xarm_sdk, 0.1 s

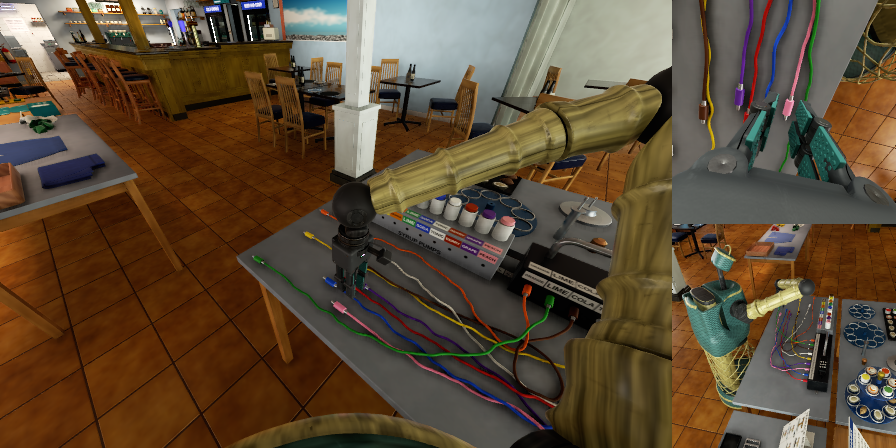R 496 -141 937, 0 -1 -100, -56 83 0, 26. Base. Camera 132 -20 1425, 76 -18 -62, -22 -97 0
arm.set_servo_cartesian([496.1, -141.0, 937.1, -179.9, -0.4, -146.2])
arm.set_gripper_position(196)
base.move(0.0, 0.0, 0.0)

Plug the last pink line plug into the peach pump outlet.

arm.set_servo_cartesian([495.5, -134.0, 908.8, -179.9, -0.3, -144.7])
base.move(0.2, 0.0, 0.0)
